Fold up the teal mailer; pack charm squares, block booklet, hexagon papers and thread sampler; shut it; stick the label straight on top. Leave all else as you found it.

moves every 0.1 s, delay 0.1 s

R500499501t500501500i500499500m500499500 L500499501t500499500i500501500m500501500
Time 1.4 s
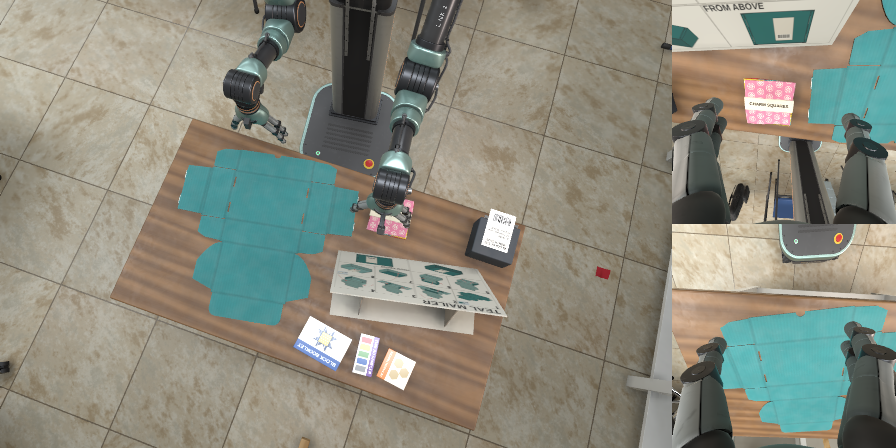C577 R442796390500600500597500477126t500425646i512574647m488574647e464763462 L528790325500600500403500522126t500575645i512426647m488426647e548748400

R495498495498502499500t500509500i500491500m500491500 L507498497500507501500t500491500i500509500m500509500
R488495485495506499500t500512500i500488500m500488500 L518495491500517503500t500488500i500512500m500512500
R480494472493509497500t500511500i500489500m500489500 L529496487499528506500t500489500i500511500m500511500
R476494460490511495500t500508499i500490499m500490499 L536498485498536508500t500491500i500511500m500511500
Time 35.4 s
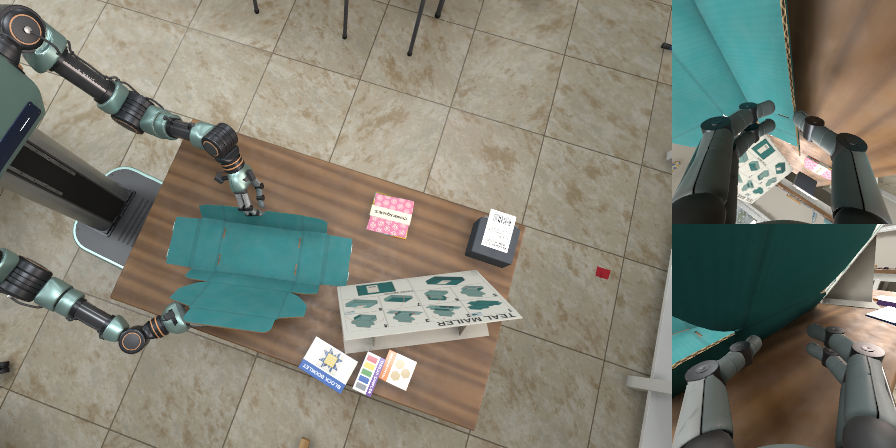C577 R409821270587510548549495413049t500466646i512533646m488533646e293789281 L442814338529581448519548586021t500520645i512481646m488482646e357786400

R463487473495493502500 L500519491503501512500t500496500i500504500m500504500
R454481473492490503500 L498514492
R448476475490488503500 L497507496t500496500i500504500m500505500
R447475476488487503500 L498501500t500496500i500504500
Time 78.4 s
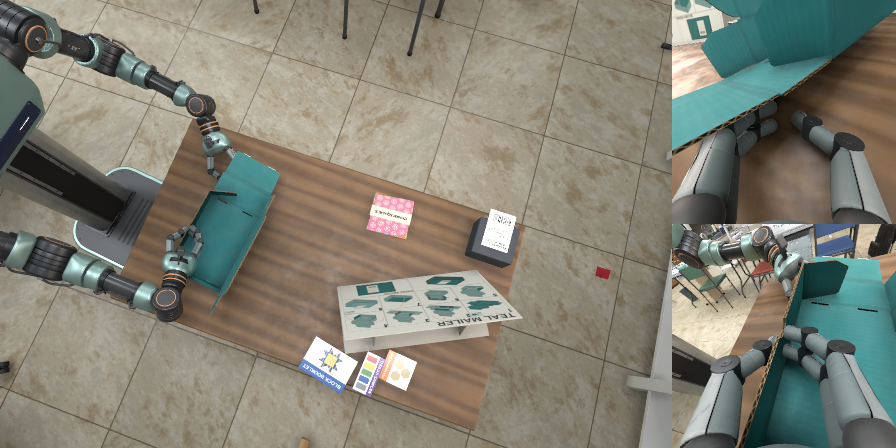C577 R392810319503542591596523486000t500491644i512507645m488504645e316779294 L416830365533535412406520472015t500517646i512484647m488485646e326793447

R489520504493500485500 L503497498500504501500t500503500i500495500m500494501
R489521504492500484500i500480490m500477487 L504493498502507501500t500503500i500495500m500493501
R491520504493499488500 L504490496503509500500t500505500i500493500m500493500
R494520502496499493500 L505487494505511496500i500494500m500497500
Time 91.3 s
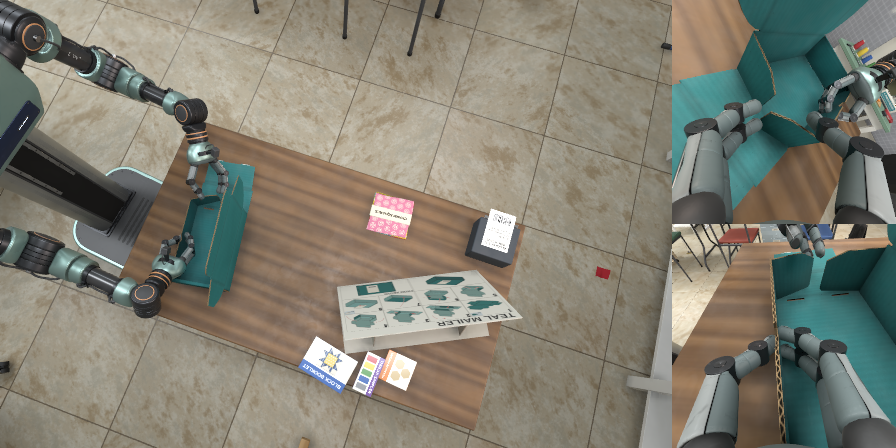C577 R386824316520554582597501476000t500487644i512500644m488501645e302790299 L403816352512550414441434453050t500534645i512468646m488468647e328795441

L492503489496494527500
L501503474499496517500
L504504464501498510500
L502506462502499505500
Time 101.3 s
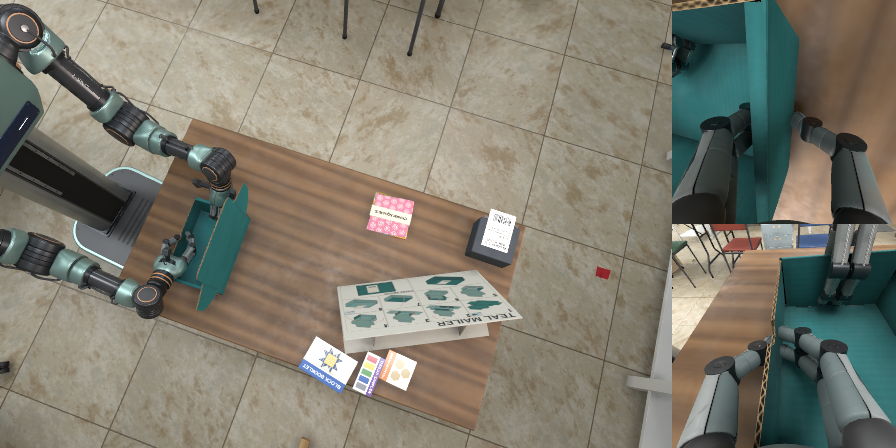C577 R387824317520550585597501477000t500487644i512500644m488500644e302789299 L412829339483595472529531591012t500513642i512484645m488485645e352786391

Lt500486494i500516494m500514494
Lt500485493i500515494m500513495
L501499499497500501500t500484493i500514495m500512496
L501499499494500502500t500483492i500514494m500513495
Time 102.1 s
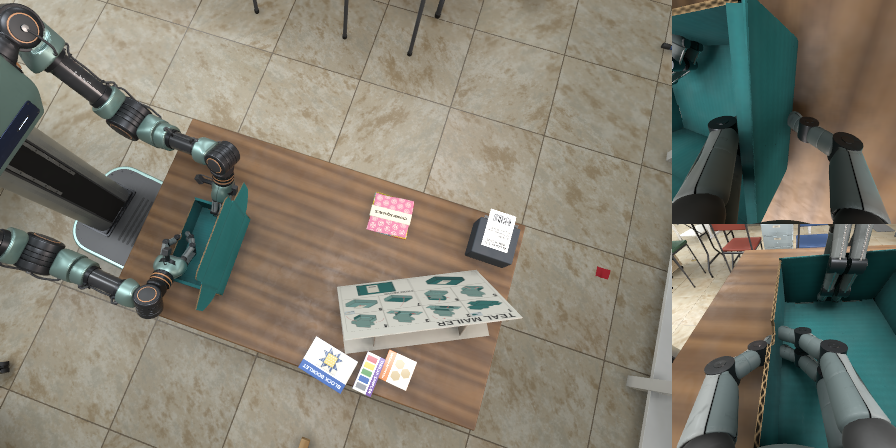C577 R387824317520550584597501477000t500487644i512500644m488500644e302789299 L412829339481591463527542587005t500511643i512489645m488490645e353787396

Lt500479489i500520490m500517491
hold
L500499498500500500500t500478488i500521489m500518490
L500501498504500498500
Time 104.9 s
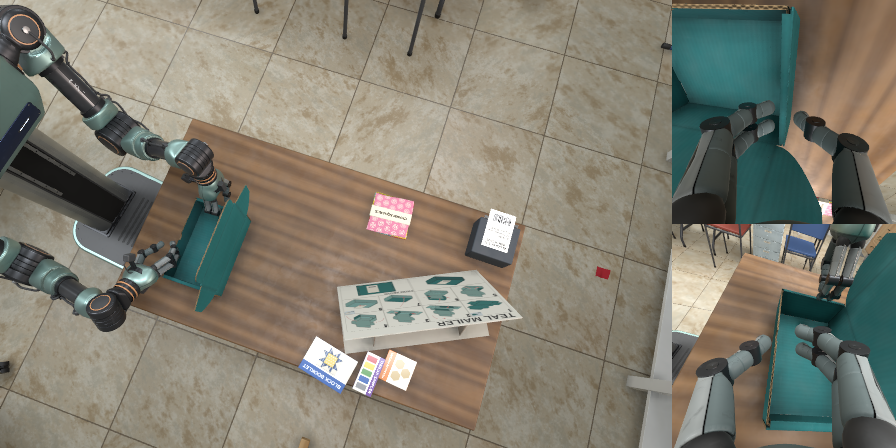C577 R381801304536553577592469478026t500477645i512520646m488521647e291793292 L416809341513596474533520592023t500520645i512481646m488481646e344788386

L484502545491500481500
Ri500501500 L482501538493501483500t500501500
R499500500 L486500522496501489500
L493500508498500495500i500499500
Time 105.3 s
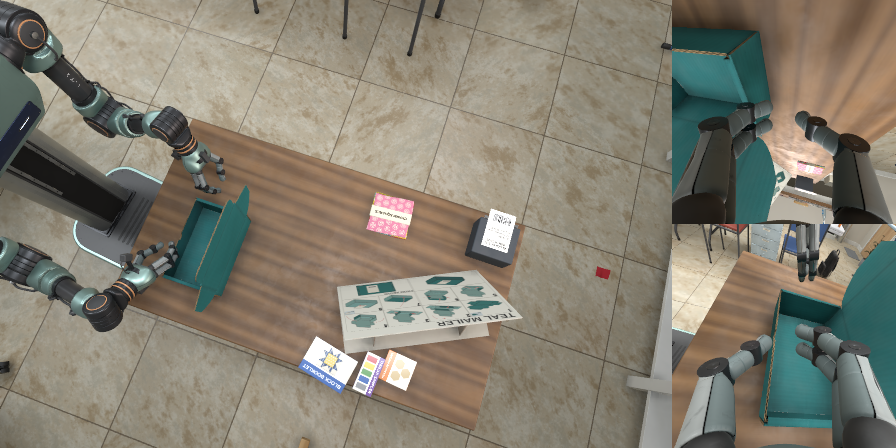C577 R381800305536553577592468478025t500478645i512521646m488521647e291793292 L410809357534587464539521590025t500522645i512480646m488480646e327798405

L499500501
hold
hold
hold
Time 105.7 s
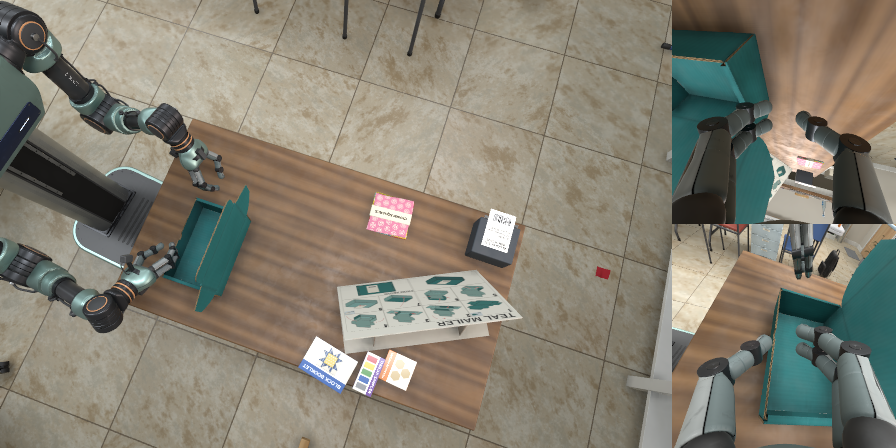C577 R381801304536553577592468478026t500478645i512521646m488521647e291793292 L410809357535586464539521590026t500522645i512479646m488480646e326798406

hold
R499499502 L498499501
L498499501
R499500501
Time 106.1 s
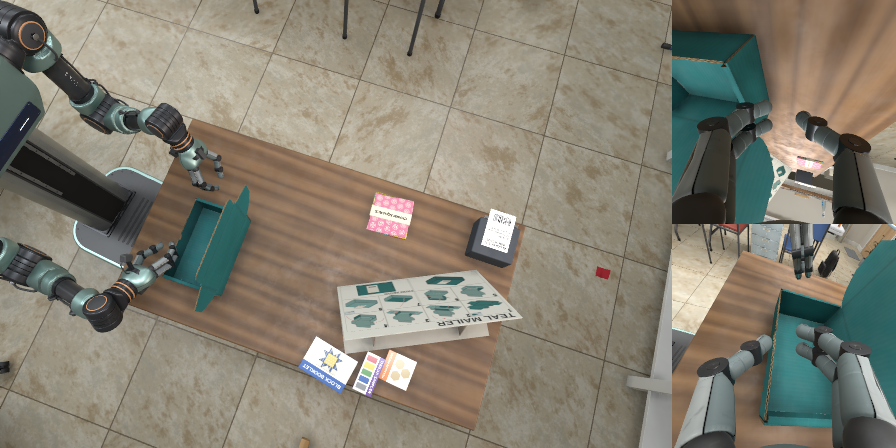C577 R381801305536553577592468478026t500478645i512521646m488521647e291793292 L410809357535586464539521590026t500522645i512479646m488480646e326798406

L499499501
hold
hold
B499503498
B496507495
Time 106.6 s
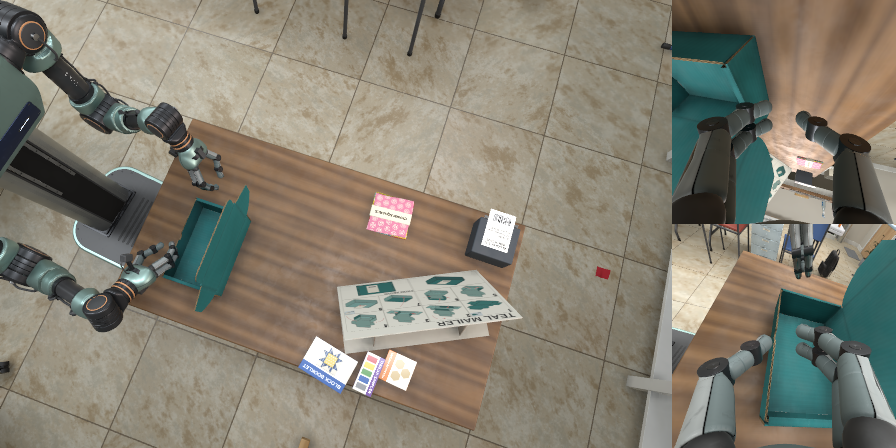C577 R381801305536553577592468478026t500478645i512521646m488521647e291793293 L410809357535586464539521590026t500522645i512479646m488480646e326798406

B493513490
R499498503 B491519486
B488525482
B485530478
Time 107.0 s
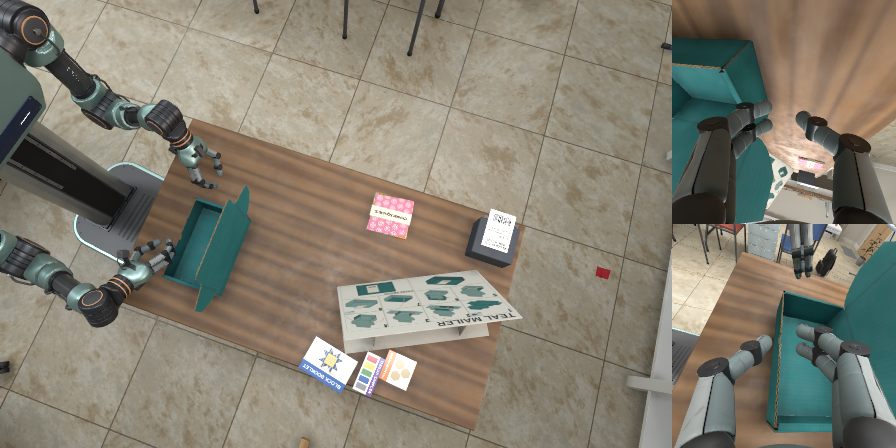C577 R378801309539553575591468475026t500478645i512521646m488521647e288793300 L409809360534586463543521588026t500522645i512479646m488480646e327798412

B483534475
B481539471
B480544468
B478548464
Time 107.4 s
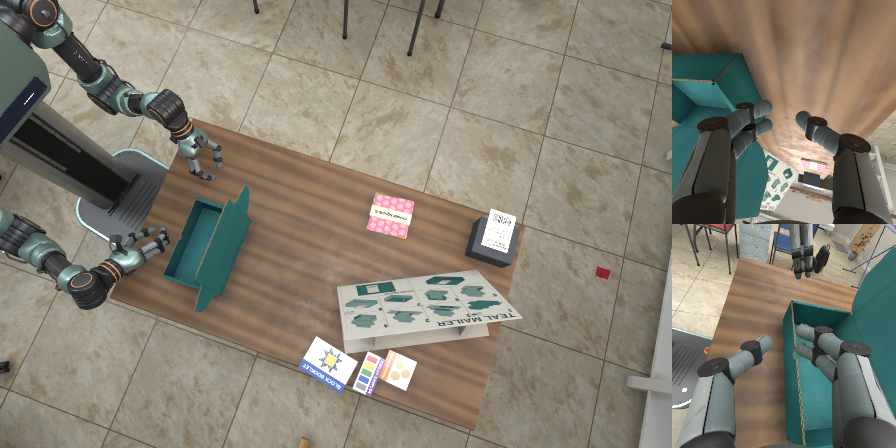C577 R372801318545553572589468467026t500478645i512521646m488521647e282793317 L408809367531586460550521584026t500522645i512479646m488480646e331798425

B476552461
B474555460
B473559457
B472561455
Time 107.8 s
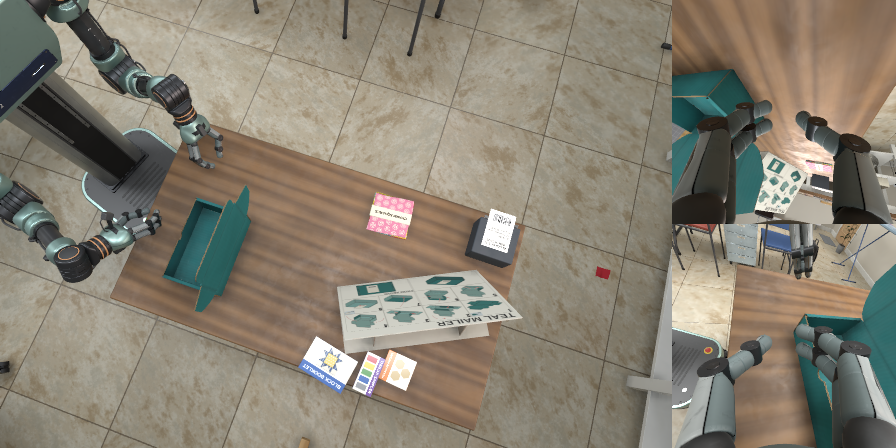C577 R366801333554553566584468457026t500478645i512521646m488521647e276793343 L407809376526586457560521577026t500522645i512479646m488480646e338798444

B471562454
B470566452
B469568450
B469568450
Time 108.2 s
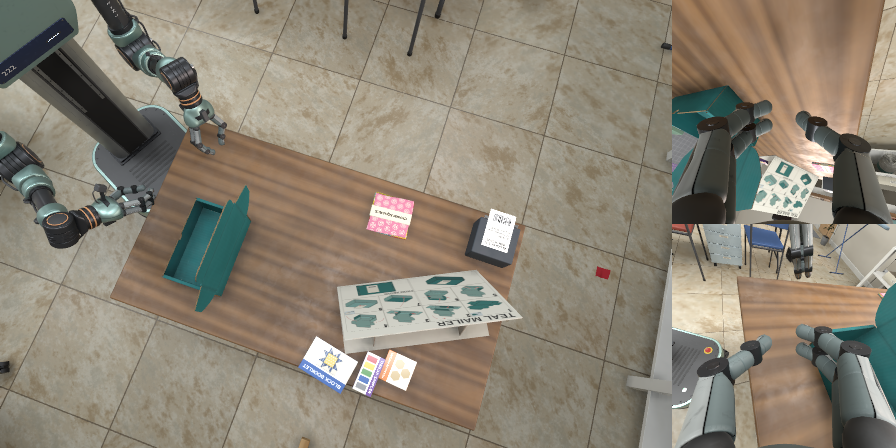C577 R361801350562553558577468445026t500478645i512521646m488521647e274793373 L408809388519586453570521568026t500522645i512479646m488480646e349798464

B468569449
B468570448
B469569449
B470568450
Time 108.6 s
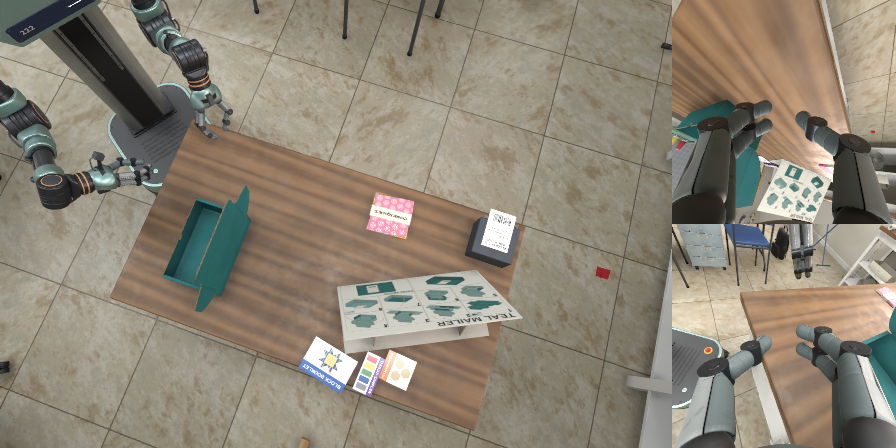C577 R359801369570553547568468434026t500478645i512521646m488521647e275793405 L410809400512586451579521557026t500522645i512479646m488480646e364798484

B470566451
B470565452
B471562454
B473558457
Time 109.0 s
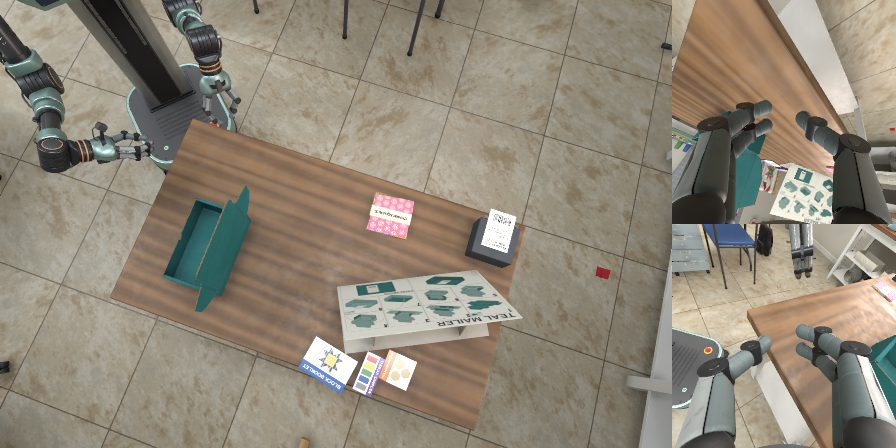C577 R359801388576553537558468425026t500478645i512521646m488521647e281793434 L415809410505586450587521545026t500522645i512479646m488480646e380798501

B474556459
B476552462
B478548464
B479545466
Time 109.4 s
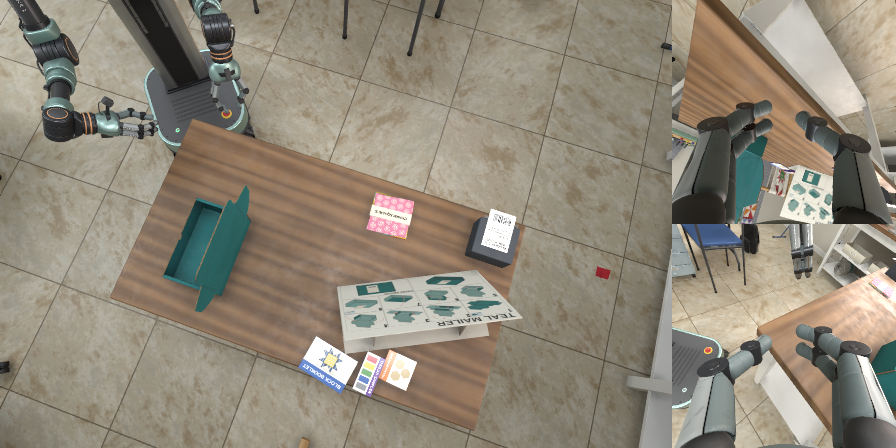C577 R361801402580553528549468419026t500478645i512521646m488521647e290793458 L419809418499586449591521535026t500522645i512479646m488480646e395798512

B480541470
B482536474
B485530478
B488525481
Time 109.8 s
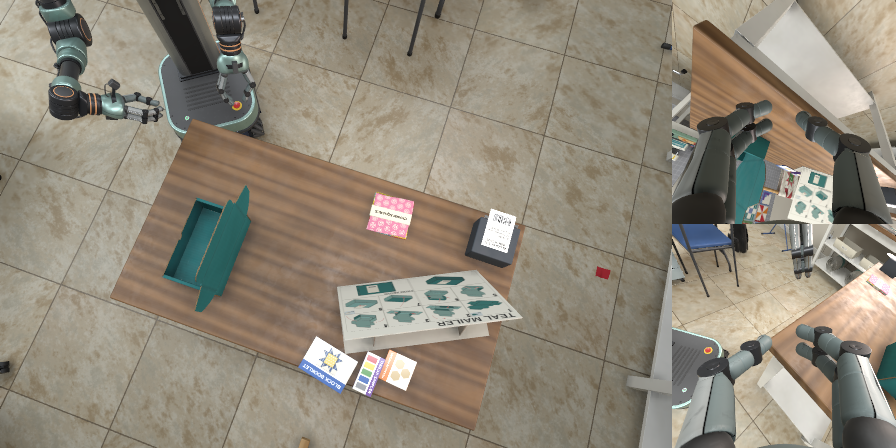C577 R364801413582553521543468415026t500478645i512521646m488521647e297793474 L423809424495586450594522527026t500522645i512479646m488480646e407798519

B491520485
B493515488
B495509493
B498504498
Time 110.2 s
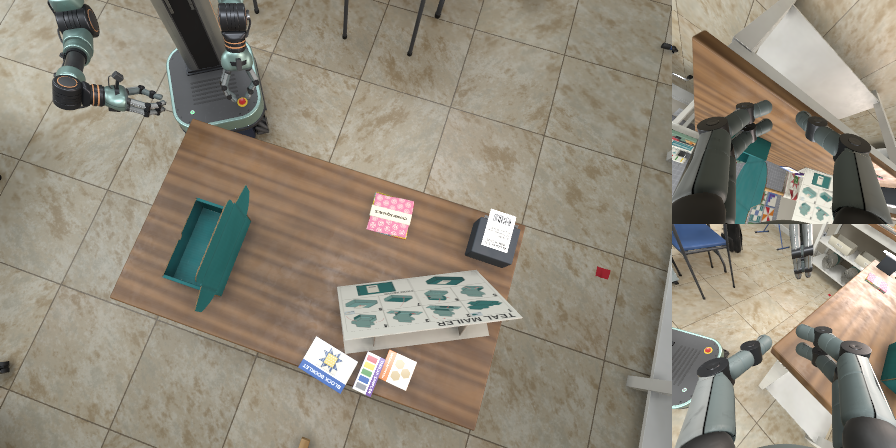C577 R366801417583553518539468414026t500478645i512521646m488521647e300793480 L425809426493586450595522524026t500522645i512479646m488480646e412798522

B503503505
B510505514
B518510525
B525515536
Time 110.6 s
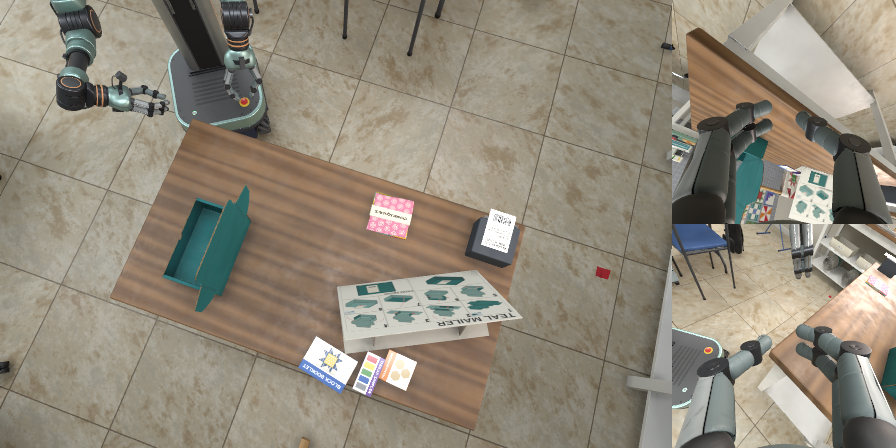C577 R372800415582553521543468415026t500478645i512521646m488521647e306793475 L431808426496586450594521528026t500522645i512479646m488480646e415798521

B531520545
B537524554
B541527560
B546531568
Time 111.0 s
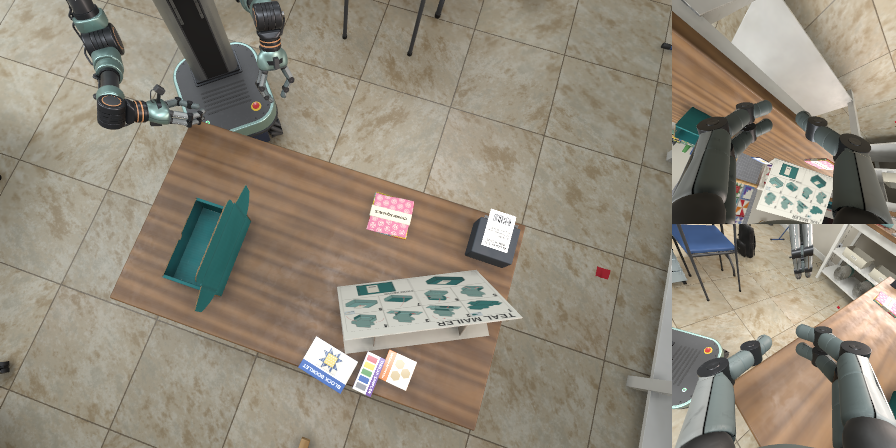C577 R405801407578553534555468423026t500478645i512521646m488521647e330793457 L461809427503586450588521542026t500522645i512479646m488480646e431798519

B549533574
B551534577
B554537582
B554538582
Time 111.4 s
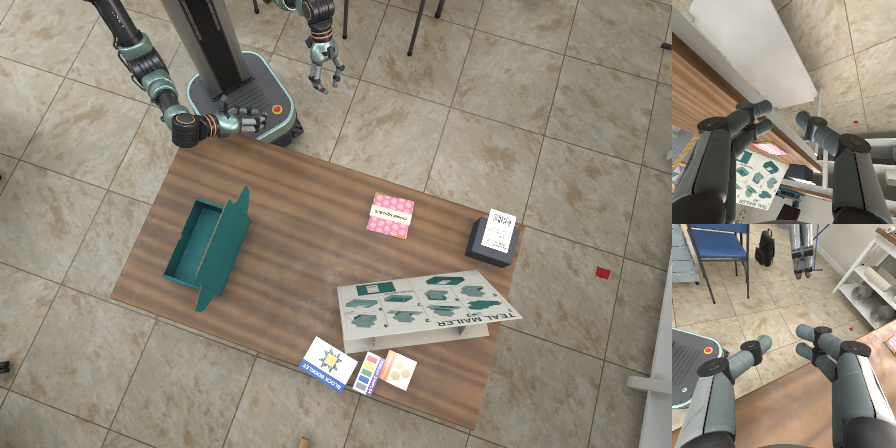C577 R454801405568553551571468437026t500478645i512521646m488521647e369793437 L504809437514586452577521561026t500522645i512479646m488480646e454798520

B554537581
B554537581
B552535578
B549534575
